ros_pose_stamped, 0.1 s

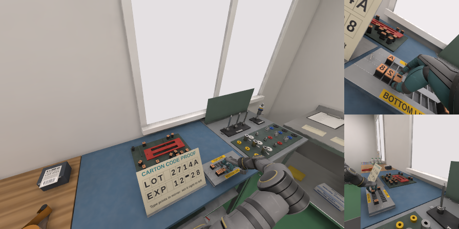R 320 -389 45, 10 33 -94, 99 -2 10, 11, tips 13 22 104, 13 54 106, 6 37 53. Base. Head -26 31. Camera 19 117 742, 77 -38 -52, -45 -90 0
pose: {position: {x: 0.3203, y: -0.3888, z: 0.0454}, orientation: {x: -0.697, y: -0.695, z: -0.154, w: 0.082}}
gripper: {position: 0.0113}
thumb: {thumb_x: 0.0129, thumb_y: 0.0216, thumb_z: 0.1045}
index: {index_x: 0.0126, index_y: 0.0536, index_z: 0.1056}
middle: {middle_x: 0.0057, middle_y: 0.0374, middle_z: 0.0530}
base: {forward: 0.0000, left: 0.0000, turn_left: 0.000}
head: {pan: -0.461, tilt: 0.546}

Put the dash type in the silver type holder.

pose: {position: {x: 0.3201, y: -0.3884, z: 0.0571}, orientation: {x: -0.697, y: -0.695, z: -0.154, w: 0.083}}
gripper: {position: 0.0134}
thumb: {thumb_x: 0.0129, thumb_y: 0.0196, thumb_z: 0.1045}
index: {index_x: 0.0126, index_y: 0.0556, index_z: 0.1057}
middle: {middle_x: 0.0057, middle_y: 0.0374, middle_z: 0.0529}
